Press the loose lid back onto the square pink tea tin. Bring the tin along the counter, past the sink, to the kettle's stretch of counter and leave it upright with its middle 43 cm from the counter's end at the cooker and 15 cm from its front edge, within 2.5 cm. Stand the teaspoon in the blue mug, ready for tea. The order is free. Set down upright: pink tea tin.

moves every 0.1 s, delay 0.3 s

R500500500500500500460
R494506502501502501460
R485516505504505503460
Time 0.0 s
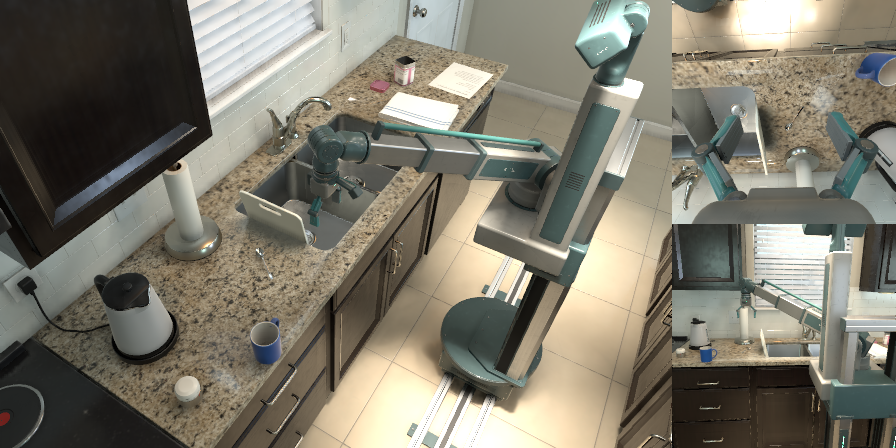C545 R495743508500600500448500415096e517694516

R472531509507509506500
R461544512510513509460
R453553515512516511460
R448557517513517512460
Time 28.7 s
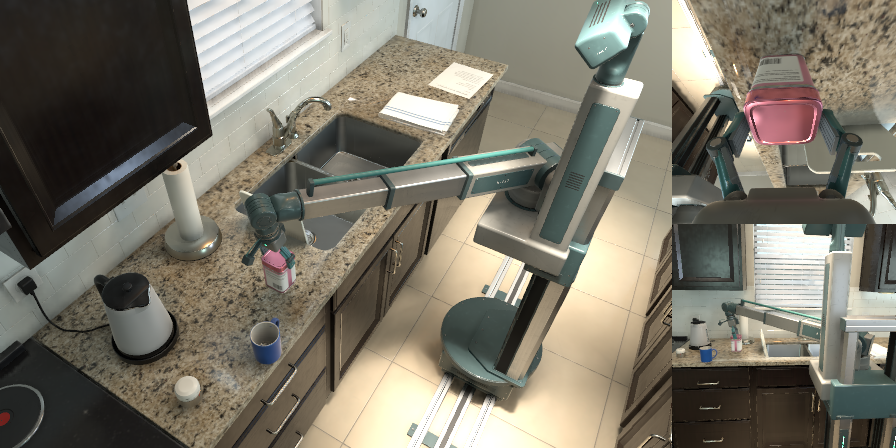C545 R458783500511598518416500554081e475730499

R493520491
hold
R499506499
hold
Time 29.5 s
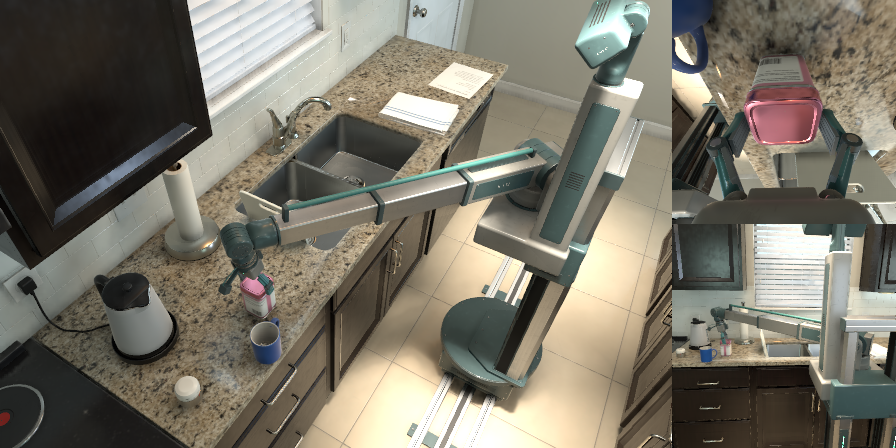C545 R446793486511598518415500553081e462739486

hold
hold
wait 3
R500499500
R500490500
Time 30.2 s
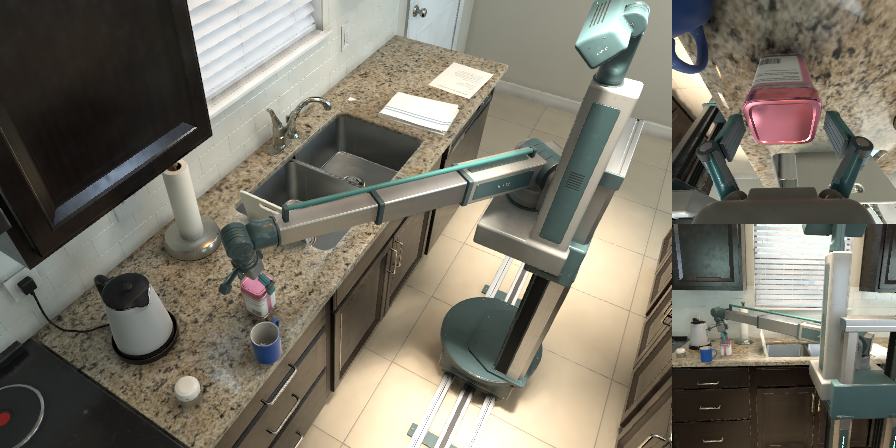C545 R446793487511598518415500553096e462739486

R500478500
R499464500
R499453499
R498447498
R498445496
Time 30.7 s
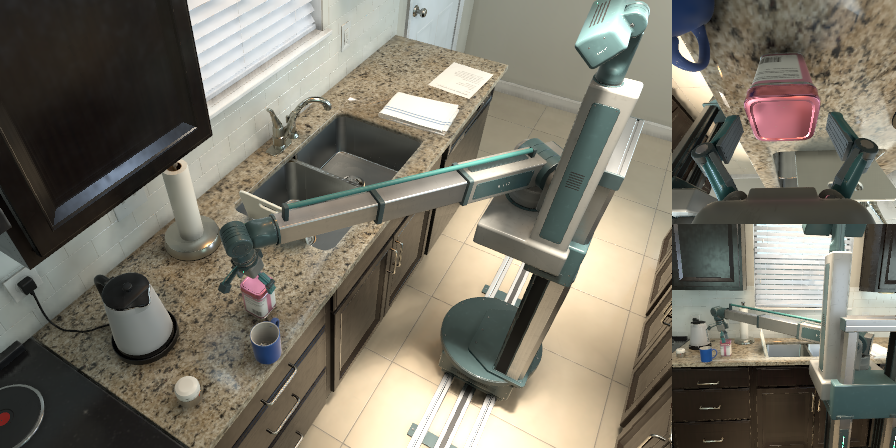C545 R446791486511598518415500553096e462737486

R498450496
R499457497
R499472498
R499484499
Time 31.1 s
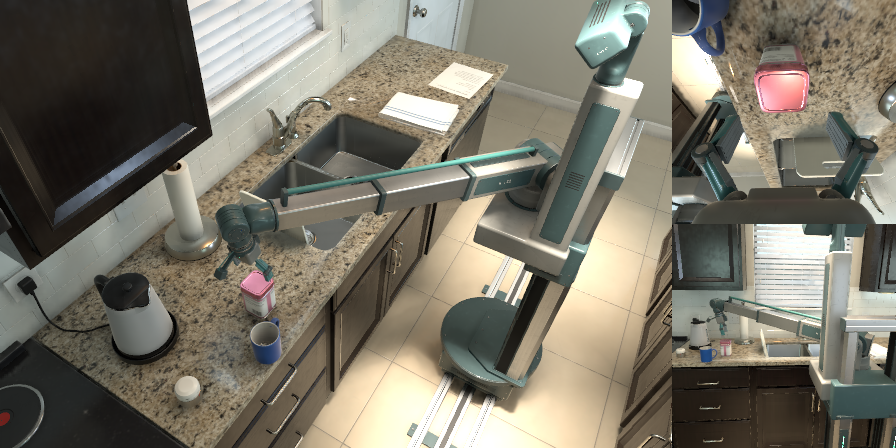C545 R445775486511598518415500553096e462723486

hold
hold
hold
hold
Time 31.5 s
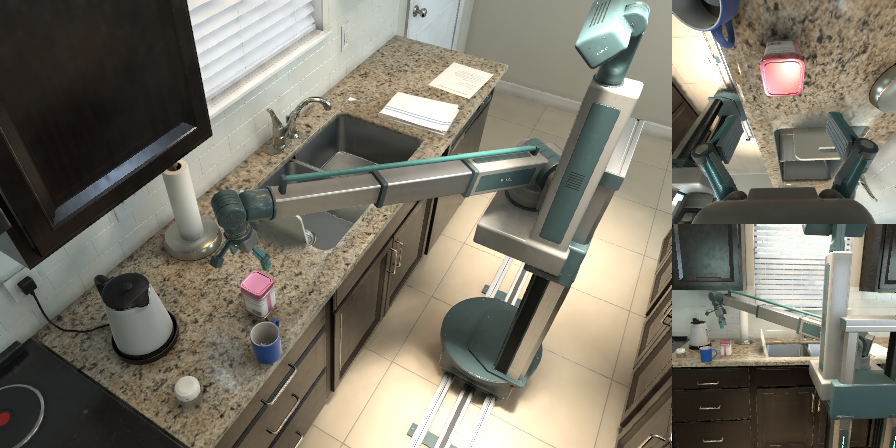C545 R445764485511598518415500553096e461713485

hold
hold
hold
hold
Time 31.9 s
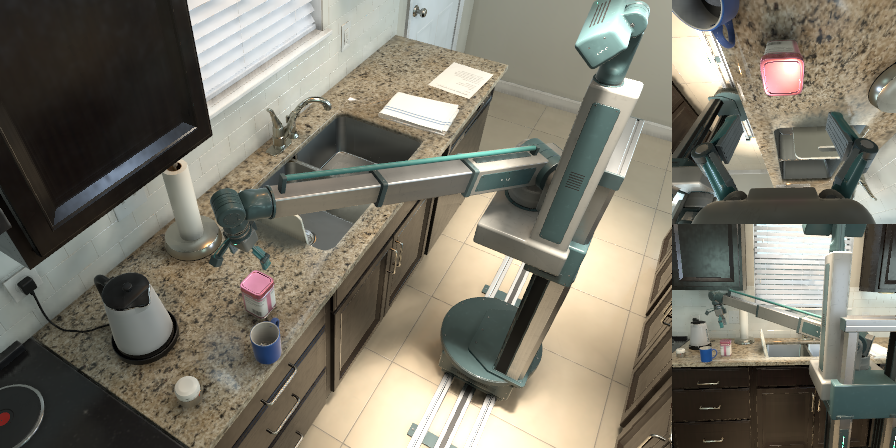C545 R445764485511598518415500553096e461713485

hold
hold
hold
hold
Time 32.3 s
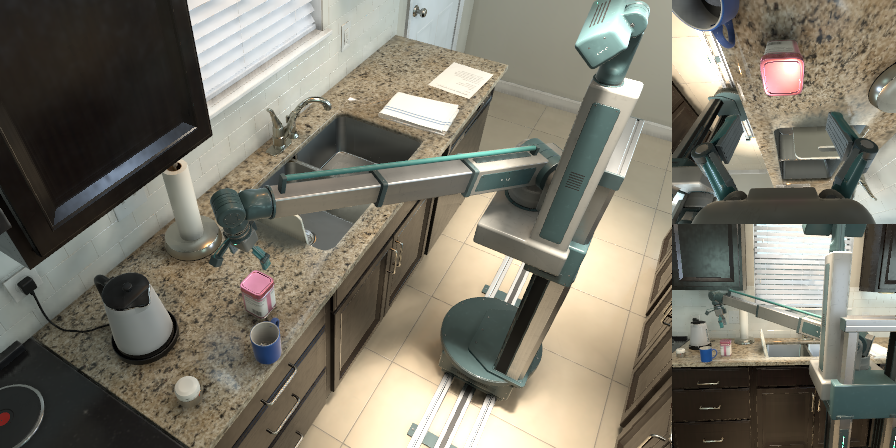C545 R445764485511598518415500553096e461713485

done
